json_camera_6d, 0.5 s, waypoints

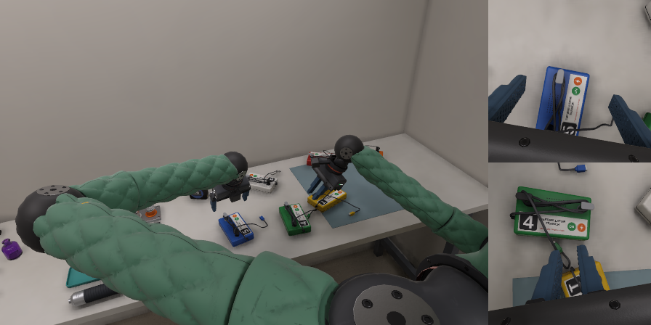R 240 107 1172, -42 72 56, -45 -70 56, 20. L -50 135 1153, -8 59 80, 91 -29 30, 102. Camera 845, -8 -84 -54
{"right": {"position": [0.240, 0.107, 1.172], "rotation": [-0.793, 0.015, -0.609, -0.446, -0.696, 0.563], "gripper": 0.020}, "left": {"position": [-0.050, 0.135, 1.153], "rotation": [-0.409, -0.753, 0.516, 0.909, -0.285, 0.304], "gripper": 0.102}}

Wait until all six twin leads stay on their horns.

{"right": {"position": [0.256, 0.147, 1.209], "rotation": [-0.758, 0.251, -0.602, -0.624, -0.545, 0.559], "gripper": 0.020}, "left": {"position": [-0.050, 0.135, 1.154], "rotation": [-0.409, -0.753, 0.516, 0.909, -0.285, 0.304], "gripper": 0.102}}
